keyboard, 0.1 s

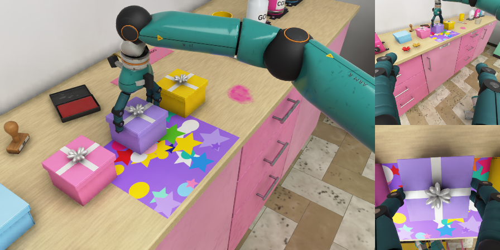R -124 506 641, -9 99 8, 59 -1 81, 102, tips 0 -60 146, 12 59 148, -12 59 147. L 74 361 -112, -24 26 93, 97 7 23, 126, tips 0 75 145, 12 -74 147, -12 -74 147. Camera 584, 0 65 76, 100 0 0

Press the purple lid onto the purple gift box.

R> r1 x15
